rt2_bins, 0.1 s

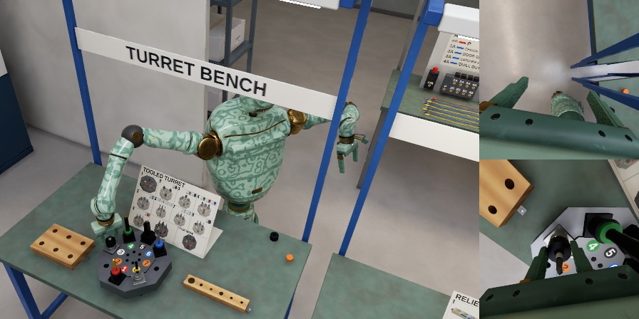R 131 -711 146, 0 0 -100, -8 100 0, 41. L 338 367 330, 31 11 -94, 30 -95 -1, 110. Base. Camera 1318 -885 1511, -65 43 -63, 50 86 7

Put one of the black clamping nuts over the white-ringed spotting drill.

0 128 128 128 128 128 131 184 128 128 128 128 128 128 0 128 128 128
